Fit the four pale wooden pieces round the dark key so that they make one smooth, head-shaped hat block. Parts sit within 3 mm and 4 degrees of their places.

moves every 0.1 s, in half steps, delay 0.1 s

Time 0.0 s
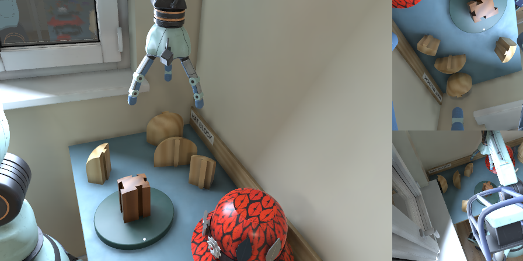C535 R487577399500600500411500545142t500418647i571541647m429541647e406527373

hold
B497503500
B489509500
B480518500
B472525500
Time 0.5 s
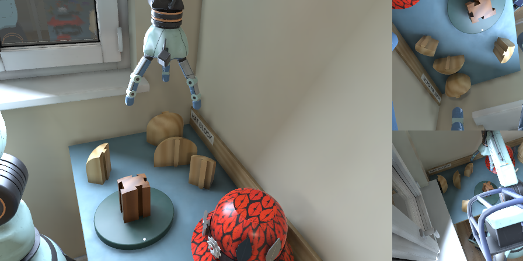C535 R485577398499600500411499545142t500418647i571541647m429541647e404527372

B469527501
B471525501
B478519500
B488511500
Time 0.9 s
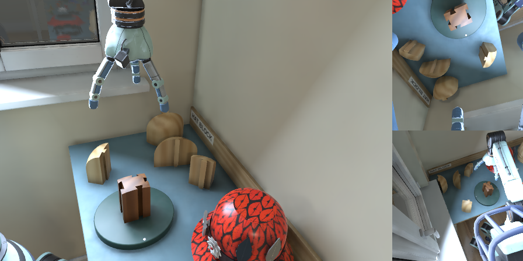C535 R468577391500600501410500545142t500418647i571541647m429541647e388527365

hold
hold
hold
hold
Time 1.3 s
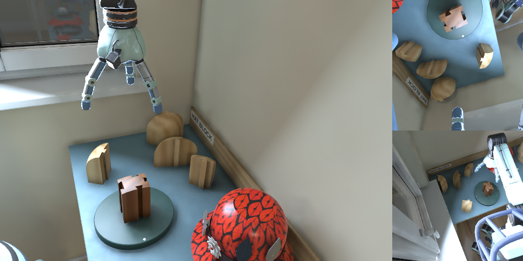C535 R466577391500600500410500545142t500418647i571541647m429541647e384527364

hold
hold
hold
R504508515500504500500t500512500i490494500m510494500
R510520537500508500500
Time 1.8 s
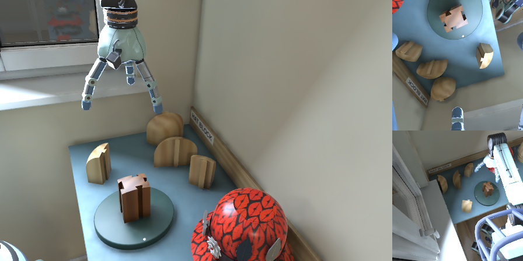C535 R466577390500600500410500545142t500418647i571541647m429541647e384527364

R521540569500516500500t500511500i491495500m509495500
R529558596500522500500t500507499i492495499m508495499
R533572617500526500500t500506500i497498500m503498500
R536578627502530499500t500505500i497498500m503498500
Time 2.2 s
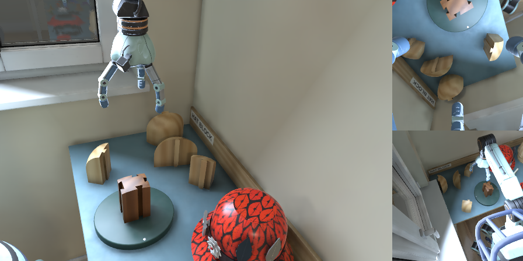C535 R470585404500600500416500554120t500432647i559534647m441534647e392528367

R537582633502532499500t500497500i496498500m504498500
R537584633502530499500t500506501i484491500m516491500
R537584633502530499500t500501500i499500500m501500500
R537584633502532499500t500512500i489494500m511494500
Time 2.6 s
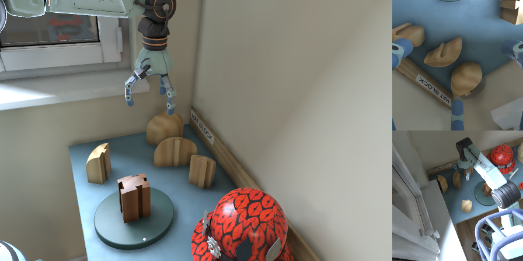C535 R478602432499600499430500571108t500434647i552530647m448530647e409535380

R537584633502530499500t500499499i507504499m493504499
R537582631504530499500i505503499m495503499
R533578624503528497500
R529568610501526498500
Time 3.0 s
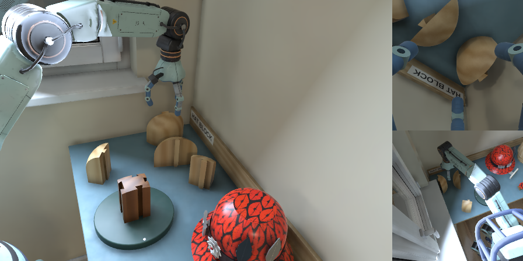C535 R485619460499600499448500585103t500439647i551530647m449530647e425553399

R518548580502518499500
R508530550502510499500
R502512522
hold
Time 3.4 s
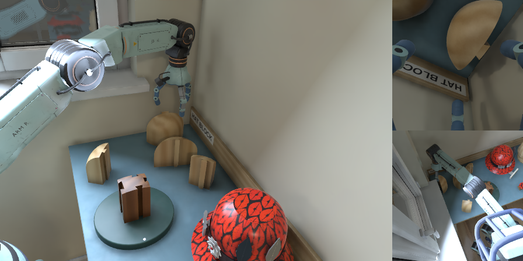C535 R489630478500600499460501592109t500437646i554531646m446531646e433573413

R501500502
hold
R500500500
R502502499t500509500i494497500m506497500
R501512502t500515500i489494500m511494500
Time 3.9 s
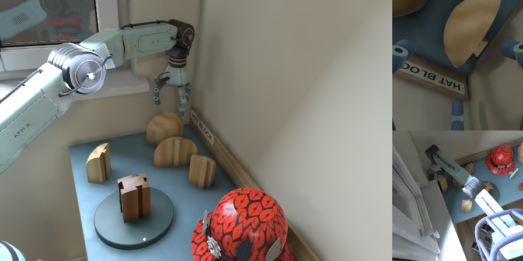C535 R489631479500600500460500592109t500437646i554531646m446531646e434574413

R499528502502500499500i489494500m511494500
R491550498t500507500i489493500m511494500
R483566492i489494500m511494500
R474574489t500501500i490494500m510494500
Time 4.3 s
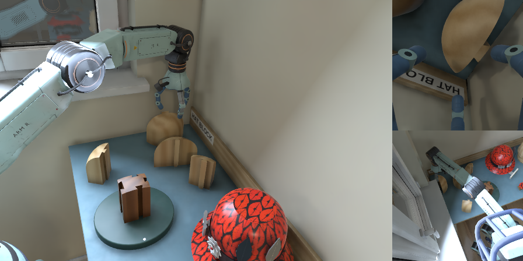C535 R489637479500600500460500592083t500451647i543525646m457525646e433573413

R471574485t500507500i501501500m510494500
R476556488t500511500m510494500
R485538492t500512500m503498500
R493518498t500503499i494496499m503497499
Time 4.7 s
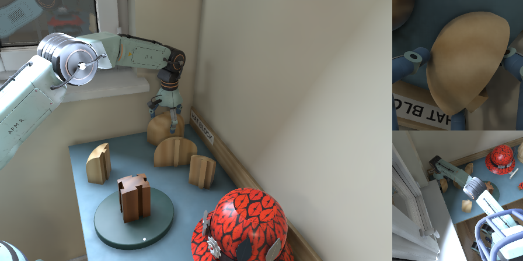C535 R483652477500600500461500592068t500456647i539523646m468519647e430568412

Rt500512497i480487496m512490495
Rt500520494i470480490m523483489
Rt500525493i473481490m525482488
Rt500530491i483483493m520480490
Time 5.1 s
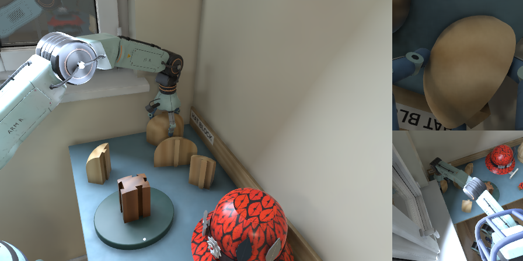C535 R482654477500600500460500592056t500457647i527521645m476519645e429568412

Rt500529492i494484497m511480493
Rt500528492i495483496m509479493
Ri495482496m509477492
Rm508477492
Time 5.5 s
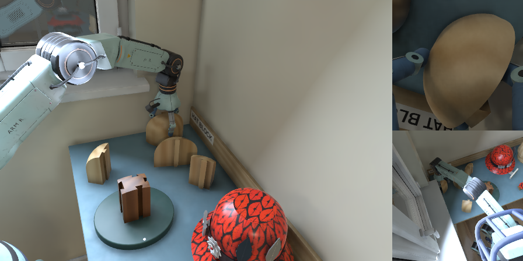C535 R482654477500600500460500592048t500456647i521519644m483518643e429568412

Ri495482495m507476492
Ri496482496m506476493
R503492495
R506480490t500529491i498482496m505475492
R508462483i499482496m504475492
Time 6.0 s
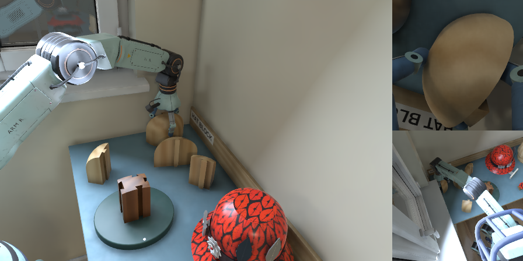C535 R483654476500600500461500592048t500455647i521517644m482517644e429568411

R511448478i500482496
R508446483i501482497m503476493
R501444487500502500500
R493424475500510500500i502482496m503478493
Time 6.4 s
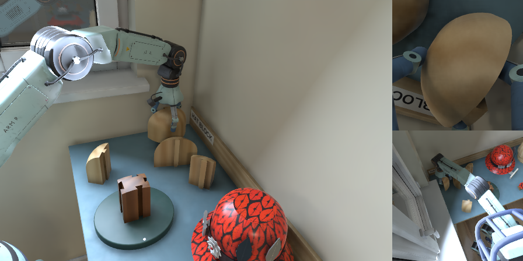C535 R484644472500600501461500592048t500454647i521516644m482515644e429563408

R487400452500522500500
R478392421498536501500
R471402398498546501500
R466432387498550501500
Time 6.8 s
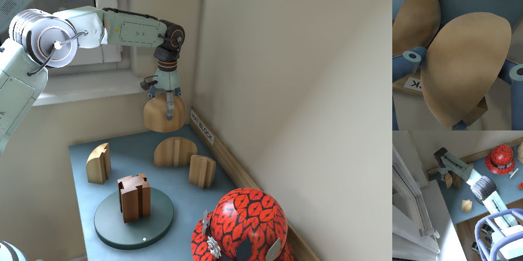C535 R482625462500600501476500597048t500453647i522515644m483515644e423551399

R465464383498552501500
R467486381498554501500
R467494381498554501500
R467498381498552501500
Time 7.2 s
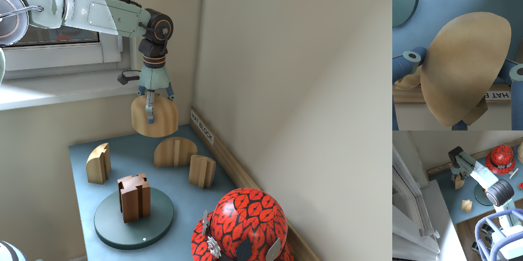C535 R475616437501600500514500599048t500453647i522515644m483515643e410536382

R467500381498552501500
R466500385499554502500
R466498385497554503500
R467498381496554501500
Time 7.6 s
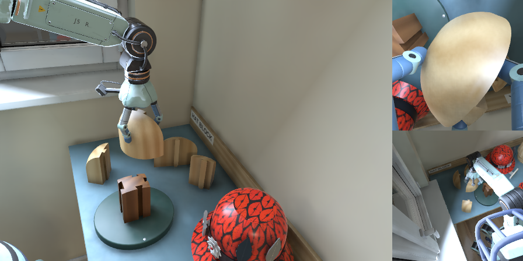C535 R467616412500600500551500586048t500453647i522515644m483515643e396529369

R467498383498552501500i502483497m502478494
R468498386498550501500
R471500396496546501500
R479504425497536503500
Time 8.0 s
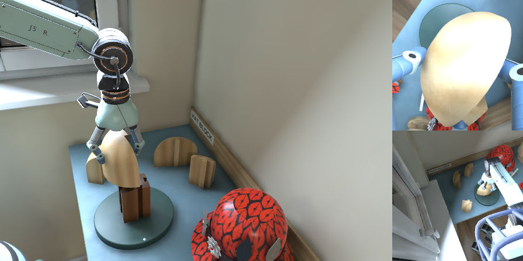C535 R460616387500600500580500560048t500453647i522515644m483515644e381527363

R487506454499522502500
R495506476498510501500
hold
hold
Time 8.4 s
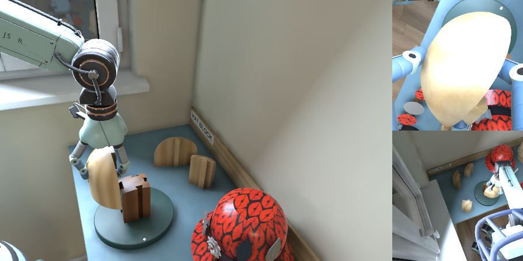C535 R457617375499600500589501545048t500453647i523515644m483515644e376527363

hold
R502498508501502502500
R505500517
R506500521501502502500
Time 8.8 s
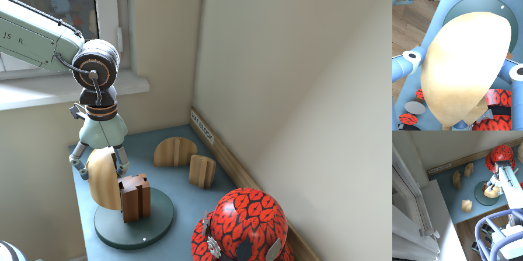C535 R457617376498600499590502544048t500453647i523515644m483515644e377527363

R505500517
R503502510
R501504504
R500506500
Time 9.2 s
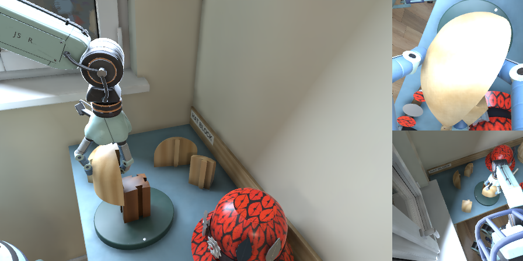C535 R458617379498600499590502543048t500453647i523515644m483515644e379527363

R500510500
R501514502
R502516501
R502524499
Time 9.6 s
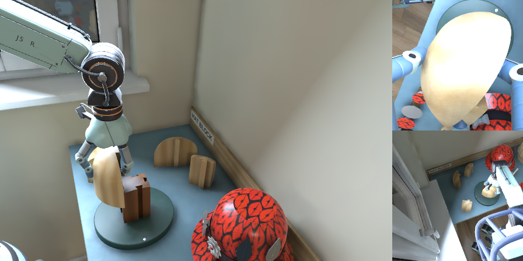C535 R458620379498600499590502543048t500453647i523515644m483515644e380527363

R500532500
R498536501
R498534501
R496526499
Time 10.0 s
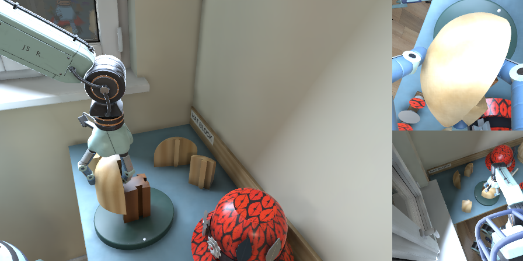C535 R459626379498600499590502543048t500453647i523515644m483515644e383527364

R496516499
R496508499
hold
hold
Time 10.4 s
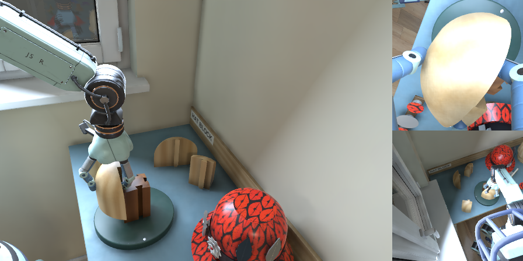C535 R459630379498600500590502543048t500453647i523515644m483515644e384527364

R487502499500500500500t500525494i499490498m504486496
R481502499499500498500t500508499i500496500m501496499
R478502496t500498500i501500500m499500500
R480502495t500495500i504499500m498499500
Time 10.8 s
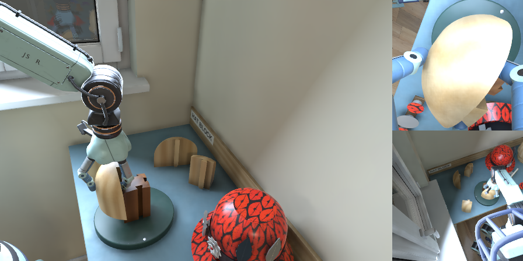C535 R458630379500600500590500543049t500455647i521518644m482517644e382527363

R482502495t500492500i506500500m497498500
Rt500491500i520503501m481506501
Rt500497500i523502501m477506501
Rt500502500i523501501m475505501
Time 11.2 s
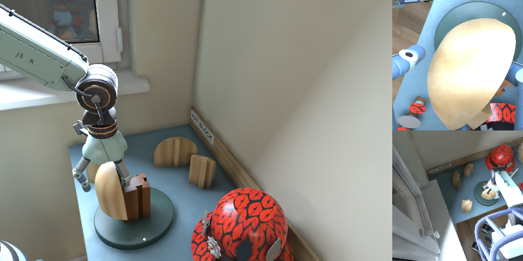C535 R456630379500600500590500543067t500448647i527526645m477526645e381527363

R495500497500500500500t500505500i517498500m481502500
Ri510496500m487498500
R498500499i508497500m491495500
R500516500t500504500i500498501m506493501
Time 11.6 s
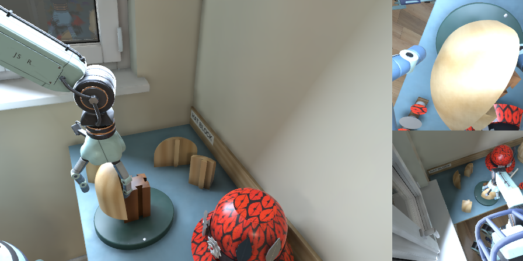C535 R455631379500600500591500543095t500450647i551530646m450531646e380527363

R500536500i493496501m507495501
R502546501t500511499i480490500m518490500
R502544501t500519496i470484496m526484496
R502546501t500520495i470482494m528482494
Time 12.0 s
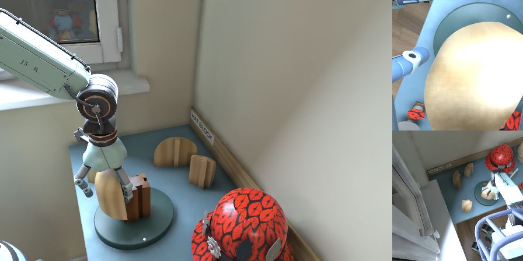C535 R456637379500600500590500543085t500456646i547528646m455528647e384527364

R500548500t500493501i502498501m499497501
R498556499t500493501i510501502m493499502
R498562499t500493501i511501502m491500502
R496558499t500497500i509499500
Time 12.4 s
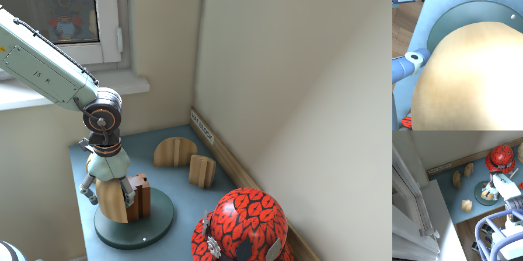C535 R457645380500600500590500543071t500455647i535524646m464523646e391528366

R496548499t500501500i506499500m495499500
R498538499
R498530499i501499500m499499500
R498520501i499499500
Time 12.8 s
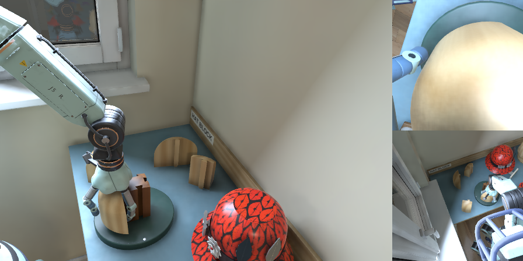C535 R458655380499600499590501543081t500453647i544523647m457523647e399530368

R498512501i498499500m501499500
Ri501501500m499501500
Rt500504499i495499499m505499499
Rt500508499i490496499m510496499
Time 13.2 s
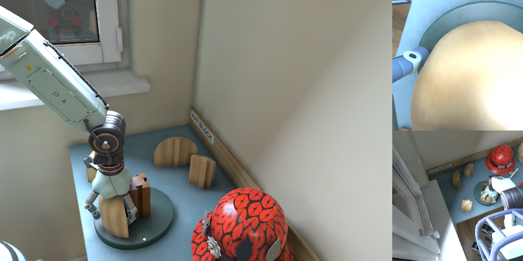C535 R458657380499600500590501543080t500454647i543523647m457523647e401530369

Rt500510498i487494498m513494498
Rt500507499i494496499m507496499
R498502501t500502500i501499500m499499500
R498498501t500499500i506501500m494501500
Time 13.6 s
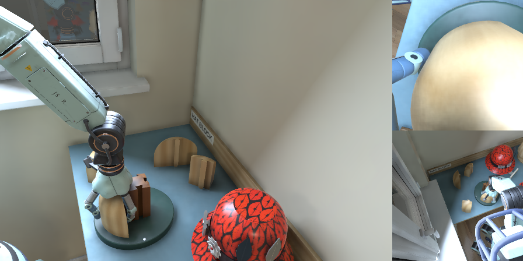C535 R458657380499600500590501543067t500456646i534521646m465521646e401530369

R498486501t500497500i508502501m493502501
R498470499t500495500i509503501m492503501
R498442499t500487500i513507500m486507500
R500414500t500484500i514508500m486508500
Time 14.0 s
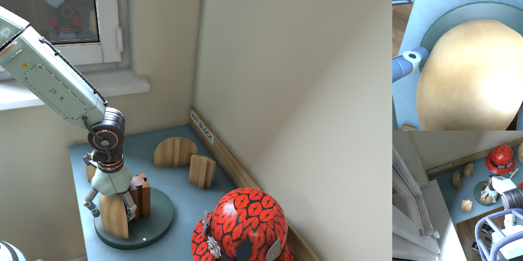C535 R457654380499600500590501543079t500453647i542523647m459524647e398529368

R502398501t500488500i510506500
R502392501m495503500
R508412512500510500500
R516440529500524500500i500501500
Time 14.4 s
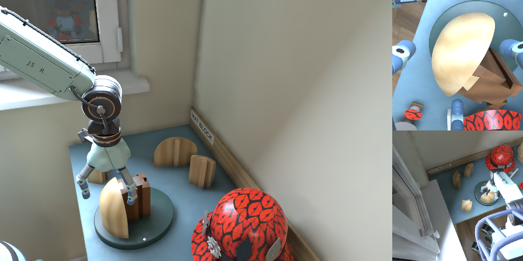C535 R457633380500600500590500543109t500438647i554531647m446531647e384527364

R533468557499544502500
R547488585501564502500
R556500603500578500500
R558502610499586498500
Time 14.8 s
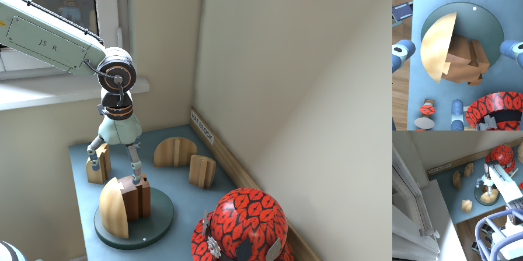C535 R464625391499600500599501513109t500437647i554531647m445531647e389528365

R561502614501588498500
R561502616503590497500
R561502616503590497500
R561502616502590499500
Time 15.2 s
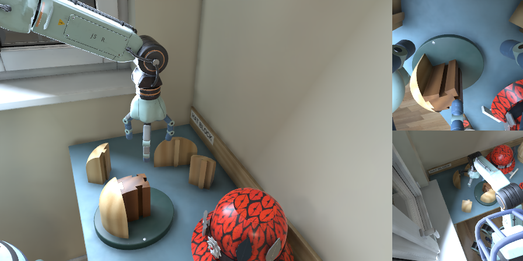C535 R476625416500600499586500450109t500437647i554531647m445531647e406533375

R560510610502584499500
R555520599501576498500
R540528576501560498500
R526530549502540499500
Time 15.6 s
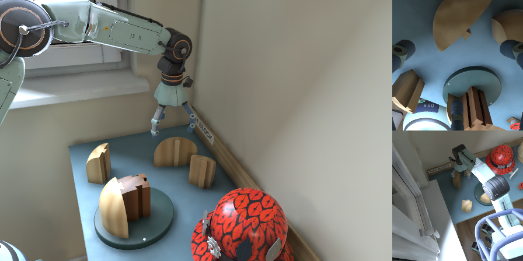C535 R489626439499600499541499409109t500437647i554531647m445531647e422544389

R515522525502520499500
R507510509
hold
hold
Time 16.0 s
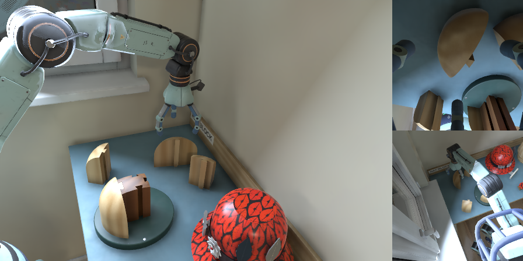C535 R492631446499600499522500403109t500437647i554531647m445531647e427550393

R501512498501500498500t500503500i499499500m501500500
R503528497503500497500t500512500i490494500m510495500
R501552498
R500570500t500509500i490494500m509495500
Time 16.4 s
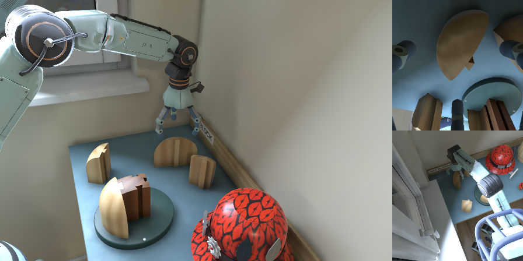C535 R493634446500600501523500403104t500441647i552530647m447530647e426550393

R500578500t500504500i490494500m510494500
R500576500t500503500i490494500m510494500
R500556500t500504500i490494500m510494500
R500536500t500510500i489494500m510494500
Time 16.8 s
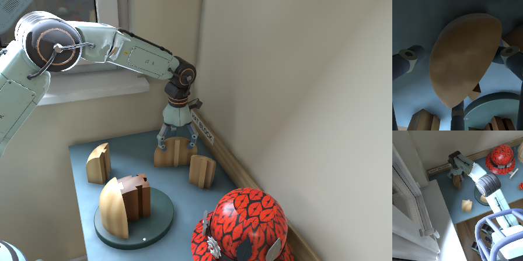C535 R493649445501600501523501403078t500450647i539523647m460523647e429553396

R498518501t500512500i501500500m511494500
Rt500501500m511493500
Rt500498499m511492499
Rt500505499i494495499m504494498
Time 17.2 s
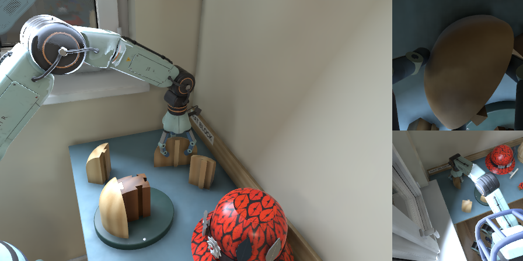C535 R493654445501600501523501403065t500456647i535522647m470521648e430555396

Rt500518496i481488495m511490494
Rt500528493i472483489m518486489
Rt500530491i475482488m522483487
Rt500530491i487483492m517481489
